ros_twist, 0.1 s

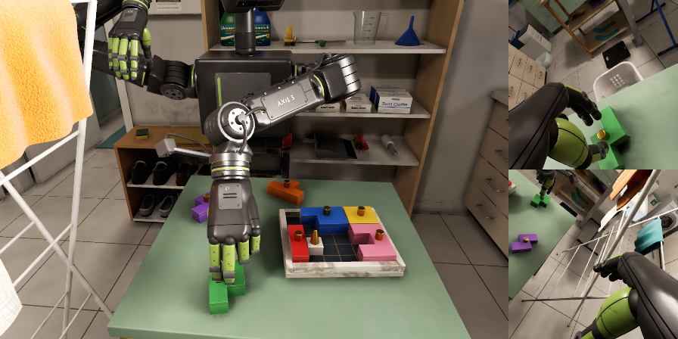R 269 -226 282, 0 0 -100, 100 1 0, 96, tips 15 -12 123, 21 106 124, 4 106 125, -13 107 122, -28 104 102. L 677 45 61, -1 -2 -100, -98 -18 1, 30, tips 15 -24 124, 24 -69 125, 6 -69 125, -10 -40 66, -21 -39 60. Base. Camera 1072 142 446, -88 -10 -47, -11 99 -2

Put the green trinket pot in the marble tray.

right_twist: {linear: {x: 0.000, y: 0.000, z: 0.000}, angular: {x: 0.00, y: 0.00, z: 0.00}}
right_gripper: {position: 0.096}
right_thumb: {thumb_x: 0.000, thumb_y: 0.000, thumb_z: 0.000}
right_index: {index_x: 0.000, index_y: 0.000, index_z: 0.000}
right_middle: {middle_x: 0.000, middle_y: 0.000, middle_z: 0.000}
right_ring: {ring_x: 0.000, ring_y: 0.000, ring_z: 0.000}
right_little: {little_x: 0.000, little_y: 0.000, little_z: 0.000}
left_twist: {linear: {x: -0.003, y: 0.007, z: -0.019}, angular: {x: 0.00, y: 0.00, z: 0.00}}
left_gripper: {position: 0.023}
left_thumb: {thumb_x: 0.000, thumb_y: -0.020, thumb_z: -0.010}
left_index: {index_x: 0.000, index_y: -0.020, index_z: -0.010}
left_middle: {middle_x: 0.000, middle_y: -0.010, middle_z: -0.010}
left_ring: {ring_x: 0.000, ring_y: 0.000, ring_z: -0.011}
left_little: {little_x: -0.003, little_y: 0.001, little_z: -0.011}
cmd_vel: {linear: {x: 0.000, y: 0.000}, angular: {z: 0.00}}
